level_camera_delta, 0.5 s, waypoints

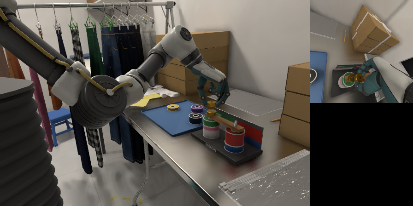R 170 239 654, 0 100 0, 99 0 -17, 24, tips 15 26 124, 24 65 126, 6 65 126, -10 43 57, -22 41 52. Base. Camera 384, -2 34 94, 100 6 0

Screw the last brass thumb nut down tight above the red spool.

R551484421500473500485t501508498i499495499m500496499r500499500l501500501 B500500500
